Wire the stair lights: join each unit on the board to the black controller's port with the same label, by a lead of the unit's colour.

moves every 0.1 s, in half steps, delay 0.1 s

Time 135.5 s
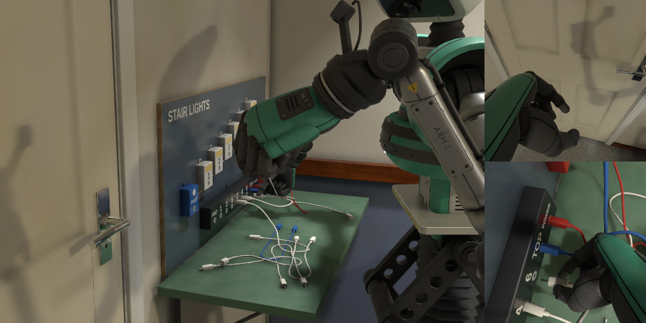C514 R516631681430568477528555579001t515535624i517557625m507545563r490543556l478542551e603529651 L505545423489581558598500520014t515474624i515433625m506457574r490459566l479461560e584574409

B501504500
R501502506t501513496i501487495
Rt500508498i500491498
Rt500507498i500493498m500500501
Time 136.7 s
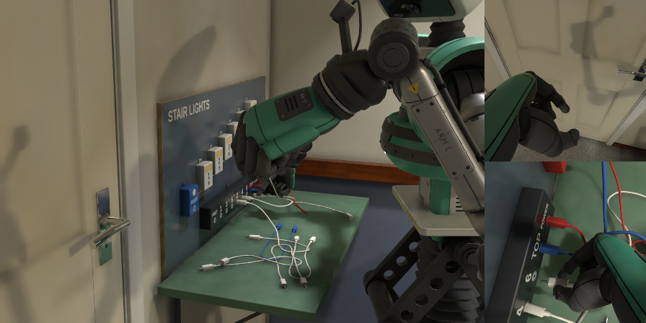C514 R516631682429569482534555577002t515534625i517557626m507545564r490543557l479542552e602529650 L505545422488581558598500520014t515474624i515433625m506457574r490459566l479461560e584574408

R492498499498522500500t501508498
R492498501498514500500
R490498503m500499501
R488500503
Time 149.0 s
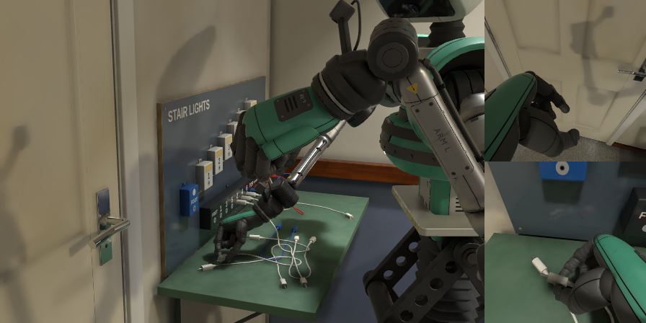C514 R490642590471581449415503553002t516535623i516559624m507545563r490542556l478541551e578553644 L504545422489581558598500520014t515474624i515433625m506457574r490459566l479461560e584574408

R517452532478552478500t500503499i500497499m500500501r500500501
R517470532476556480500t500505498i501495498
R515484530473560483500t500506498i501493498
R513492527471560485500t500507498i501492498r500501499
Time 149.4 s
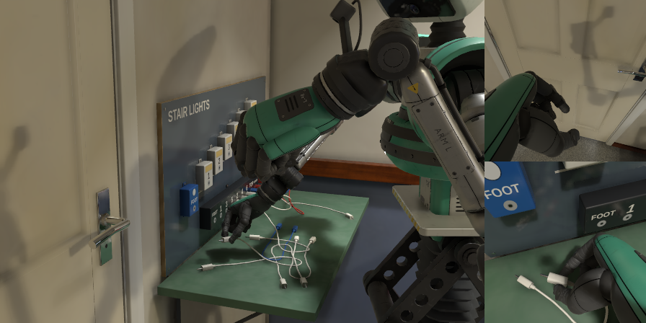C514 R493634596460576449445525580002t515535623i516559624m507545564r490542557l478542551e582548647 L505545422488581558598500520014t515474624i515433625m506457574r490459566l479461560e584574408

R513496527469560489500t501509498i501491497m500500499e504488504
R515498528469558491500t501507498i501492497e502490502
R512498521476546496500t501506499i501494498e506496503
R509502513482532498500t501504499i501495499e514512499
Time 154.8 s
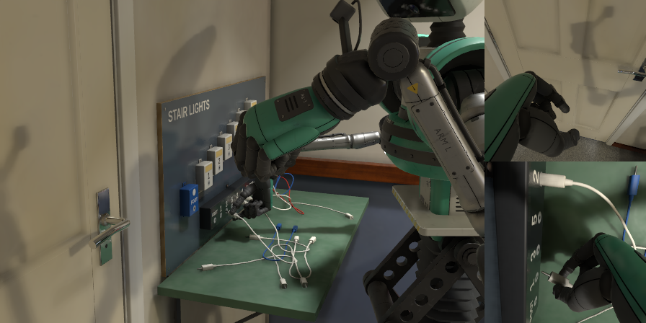C514 R497630629427550454532585541002t516535624i516559625m506545565r490542557l478541552e608573636 L505545422489581558598500520014t515474624i515433625m506457574r490459566l479461560e584574408

hold
hold
hold
R498502500500494504500
R496504500501488508500
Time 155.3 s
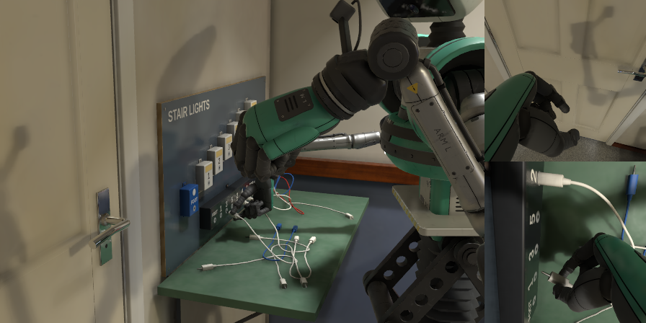C514 R497630629427550454531585541002t516535624i516559625m506545565r490542557l478541552e608573635 L505545422489581558598500520014t515474624i515433625m506457574r490459566l479461560e584574408

R496504498503486508500
R496502498503486508500
R496504498503486508500
R496504500503488508500
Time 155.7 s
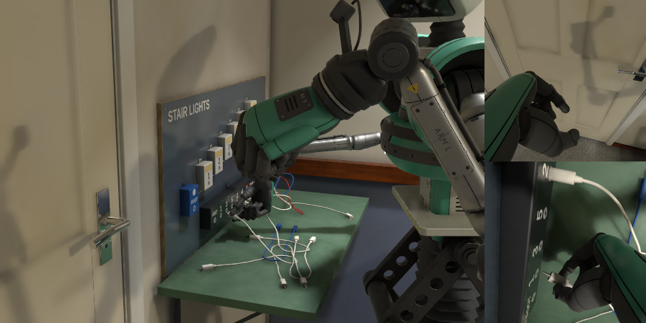C514 R496631628429546447522586546002t516535624i516559625m506545565r490542557l478541552e608573635 L505545422489581558598500520014t515474624i515433625m506457574r490459566l479461560e584574408

R494502501501492506500
R490500501
R490500501
R492500503
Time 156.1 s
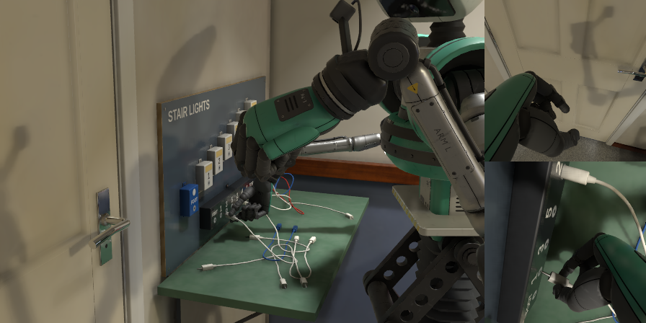C514 R494632628430544444516587547002t516535624i516559625m506545565r490542557l478541552e607574635 L505545422489581558598500520014t515474624i515433625m506457574r490459566l479461560e584574408

R497498506
R499494508t501506498i500494498
R501494508
R501496508
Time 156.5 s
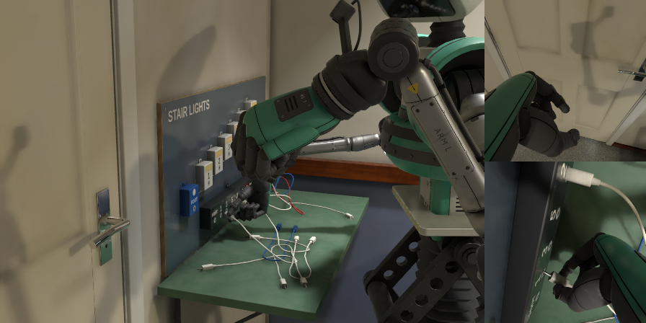C514 R494631630430544444516587547002t515535624i516559625m506545565r490542557l478541552e607573635 L505545422489581558598500520014t515474624i515433625m506457574r490459566l479461560e584574408

hold
R500498502
hold
hold
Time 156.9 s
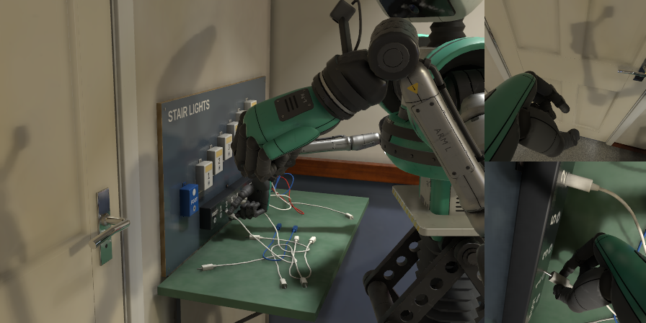C514 R494631630430544444516587547002t515535624i516559625m506545565r490542557l478541552e607573635 L505545422489581558598500520014t515474624i515433625m506457574r490459566l479461560e584574408

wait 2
R502500498
R508500497
R511500495
R510500497
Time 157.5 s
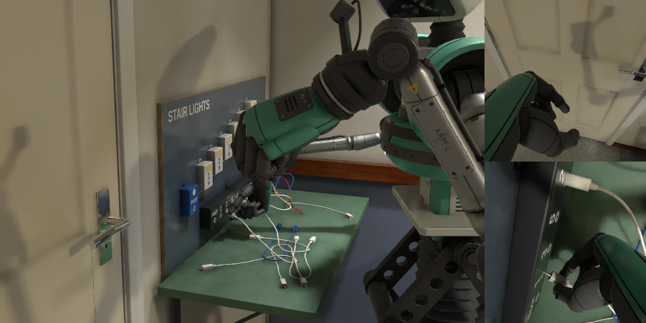C514 R495631630430544444516587547002t515535624i516559625m506545565r490542557l478541552e608573635 L504545422489581558598500520014t515474624i515433625m506457574r490459566l479461560e584574408

R508500497
R506500497
hold
hold
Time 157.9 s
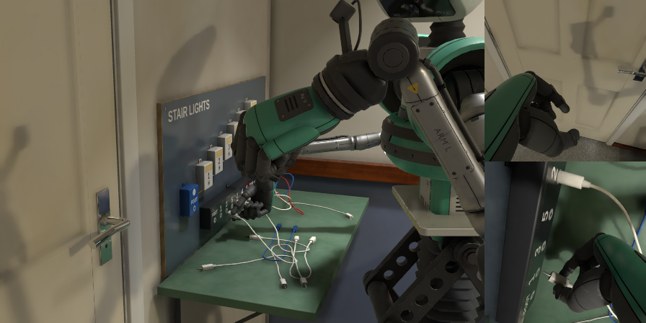C514 R497631629430544444516587547002t515535624i516559625m506545565r490542557l478541552e610573635 L505545422489581558598500520014t515474624i515433625m506457574r490459566l479461560e584574408

hold
R494504495
R487510489
R485508493
R486502499
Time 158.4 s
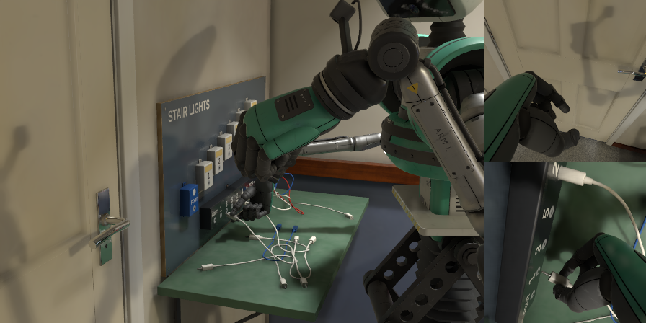C514 R495632628430544444516587547002t515535624i516559625m506545565r490542557l478541552e608574635 L505545422488581558598500520014t515474624i515433625m506457574r490459566l479461560e584574408

R490500503
R494500503
R497496506
R499494508
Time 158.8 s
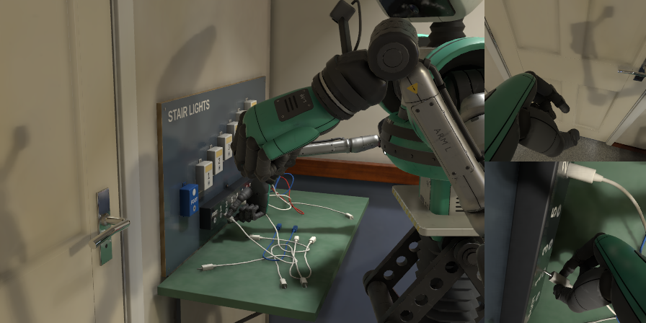C514 R493632628430544444516587547002t515535624i516559625m506545565r490542557l478541552e606574635 L505545422489581558598500520014t515474624i515433625m506457574r490459566l479461560e584574408

R501494510
R503494508
R501496506
hold
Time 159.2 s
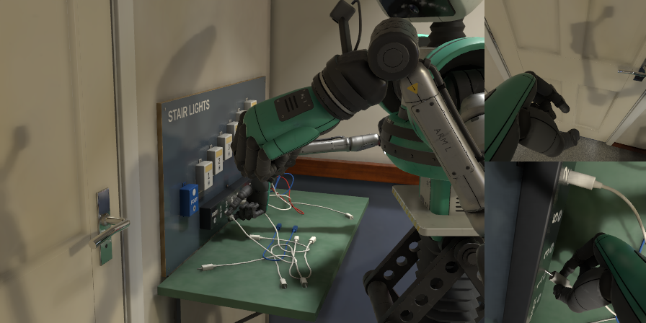C514 R494631630430544444516587547002t515535624i516559625m506545565r490542557l478541552e607574635 L505545422489581558598500520014t515474624i515433625m506457574r490459566l479461560e584574408

hold
hold
hold
R500500500
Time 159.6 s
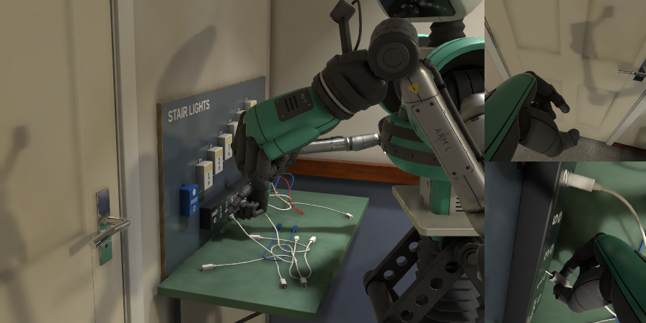C514 R494631630430544444516587547002t515535624i516559625m506545565r490542557l478541552e607574635 L505545422489581558598500520014t515474624i515433625m506457574r490459566l479461560e584574408

hold
hold
R504500498
R508500497
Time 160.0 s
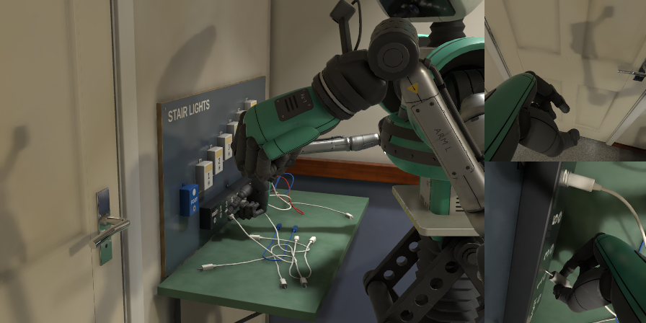C514 R494631630430544444516587547002t515535624i516559625m506545565r490542557l478541552e607574635 L505545422489581558598500520014t515474624i515433625m506457574r490459566l479461560e584574408

R511500495
R513500495
R510500497
R506500499e506492505
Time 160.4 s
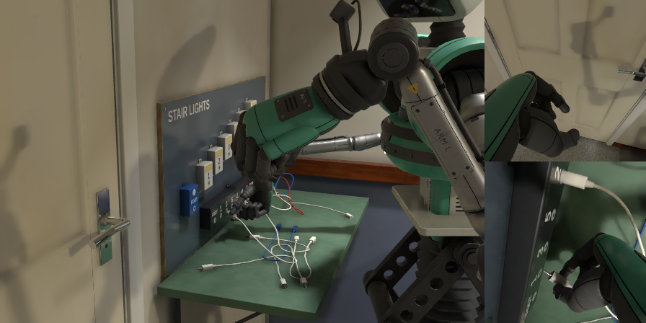C514 R496631629430544444516587547002t515535624i516559625m506545565r490542557l478541552e609573635 L505545422489581558598500520014t515474624i515433625m506457574r490459566l479461560e584574408

hold
hold
hold
hold
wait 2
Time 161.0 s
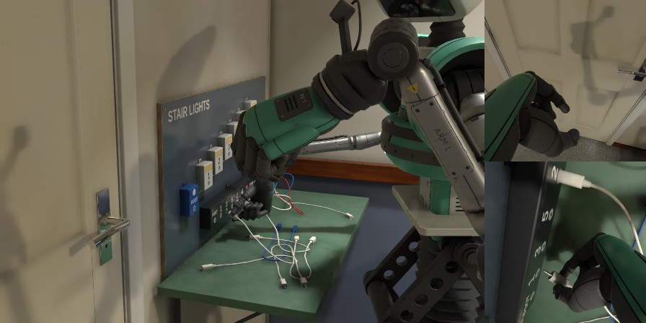C514 R496631629430544444516587547002t515535624i516559625m506545565r490542557l478541552e609572636 L505545422489581558598500520014t515474624i515433625m506457574r490459566l479461560e584574408

hold
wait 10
R497502494500502498500
R491504487500504498500
R489506485500506498500
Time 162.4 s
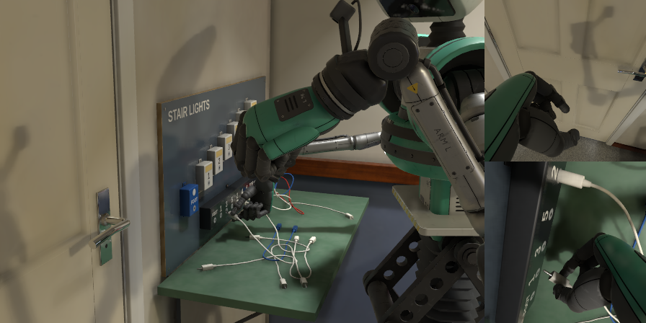C514 R496631629430544444517586547002t515535624i516559625m506545565r490542557l478541552e609572635 L505545422489581558598500520014t515474624i515433625m506457574r490459566l479461560e584574408

R489508487498506496500
R489504493
R490502499
R492500503
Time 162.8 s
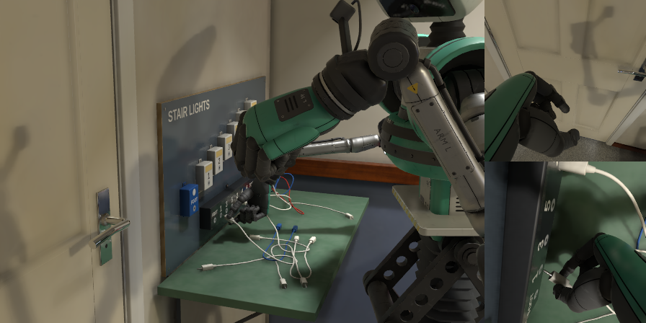C514 R493633626429545447520586546002t515535624i516559625m506545565r490542557l478541552e606574635 L504545422489581558598500520014t515474624i515433625m506457574r490459566l479461560e584574408

R493498505
R499494508
R505490513t502507498
R506488517t503508498i501492498m500500499
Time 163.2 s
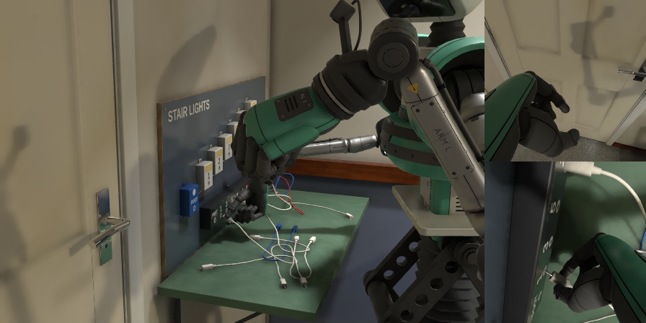C514 R493632628429545446521586546002t515535624i516559625m506545565r490542557l478541552e606574635 L505545422489581558598500520014t515474624i515433625m506457574r490459566l479461560e584574408

R504488516t503510497i502491497r499501499
R503494510t502511497i502489497m500500498l500500499
Rt501506498i501493498
Rt500505498i500494498m501500500l501500500
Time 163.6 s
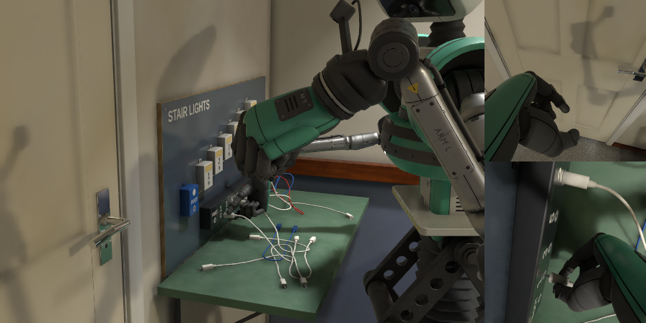C514 R494631630429545446520586546001t516536624i516560625m506545564r490543557l478541552e606573636 L505545422489581558598500520014t515474624i515433625m506457574r490459566l479461560e584574408

Rm500500501r500499501
hold
R502498500m500500501l500500501
R506498499
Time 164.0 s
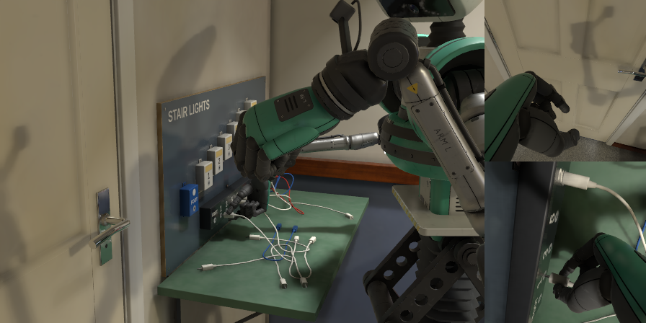C514 R494631630429545447520586546001t516536624i516560625m506545564r490542557l478541552e606573636 L504545422489581558598500520014t515474624i515433625m506457574r490459566l479461560e584574408

R510500497
R512500497i501493498
R515500495
hold
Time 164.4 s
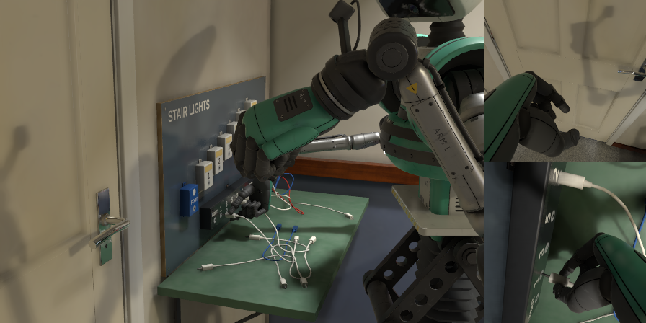C514 R496631630429545447520586546001t516536624i516560625m507545564r490542558l478541552e609573635 L504545422489581558598500520014t515474624i515433625m506457574r490459566l479461560e584574408

R506500499
hold
hold
hold
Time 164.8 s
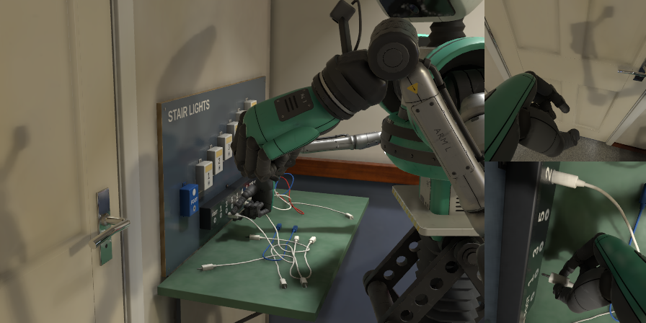C514 R497631629429545447520586546001t516536624i516560625m507545564r490542558l478541552e609572635 L505545422489581558598500520014t515474624i515433625m506457574r490459566l479461560e584574408

hold
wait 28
R496502498
R492506495
R490506495
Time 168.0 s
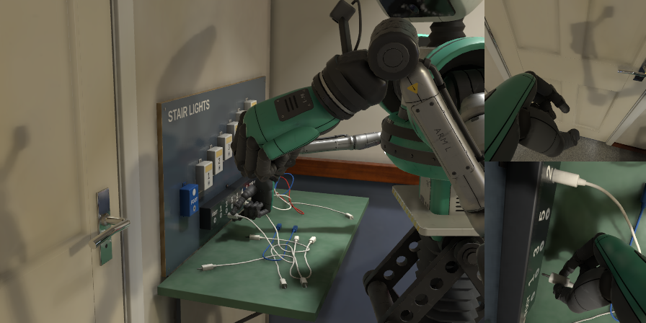C514 R496631629429545447520586546001t516536624i516560625m507545564r490542558l478541552e609573635 L505545422488581558598500520014t515474624i515433625m506457574r490459566l479461560e584574408

R492504499t500505499m500500501
R494500501
R494498501
R494500501
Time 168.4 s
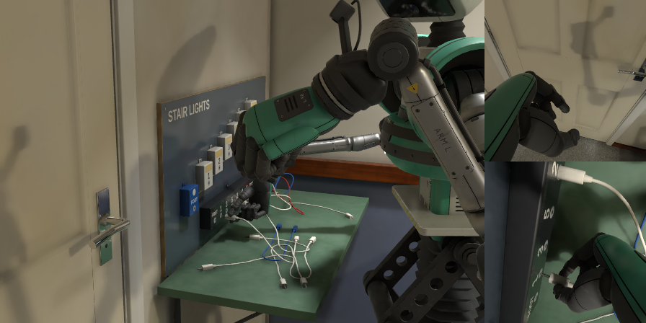C514 R494632629429545447520586546002t515535624i516559625m507544565r490542558l478541552e607574635 L505545422489581558598500520014t515474624i515433625m506457574r490459566l479461560e584574408

R494500503
R494498503
hold
hold
